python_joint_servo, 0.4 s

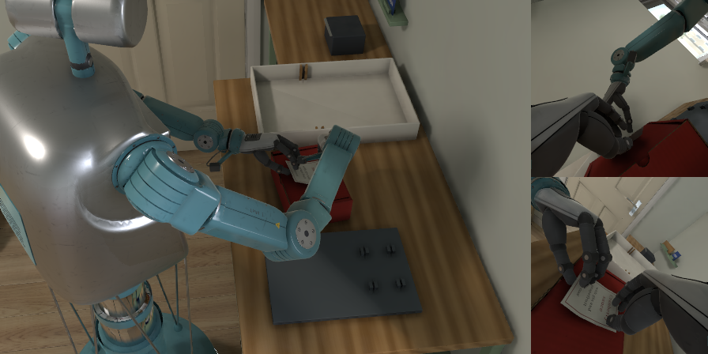R joints 45 19 -43 73 55 -59 -26, 555 -96 895, 2 3 -100, 60 80 3, 16, tips 15 31 125, 21 63 125, 4 63 125. L joints 31 22 -66 80 50 12 -4, 482 -50 903, 41 -66 -63, -53 39 -75, 14, tips 16 -32 124, 21 -61 125, 4 -61 125. Torso joints 390. Base. Camera -245 -883 2049, 42 54 -73, 80 -60 1
right.servo_j([0.783, 0.340, -0.744, 1.276, 0.960, -1.034, -0.452])
right.gripper.move(0.016)
right.move_thumb(0.015, 0.031, 0.125)
right.move_index(0.021, 0.063, 0.125)
right.move_middle(0.004, 0.063, 0.125)
left.servo_j([0.550, 0.389, -1.159, 1.405, 0.880, 0.218, -0.062])
left.gripper.move(0.014)
left.move_thumb(0.016, -0.032, 0.124)
left.move_index(0.021, -0.061, 0.125)
left.move_middle(0.004, -0.061, 0.125)
torso.move(0.390)
base.move(0.000, 0.000, 0.000)

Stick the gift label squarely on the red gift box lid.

right.gripper.move(0.017)
right.move_thumb(0.015, 0.030, 0.124)
left.servo_j([0.558, 0.385, -1.189, 1.370, 0.871, 0.255, -0.042])
left.move_thumb(0.015, -0.032, 0.124)
left.move_index(0.021, -0.060, 0.125)
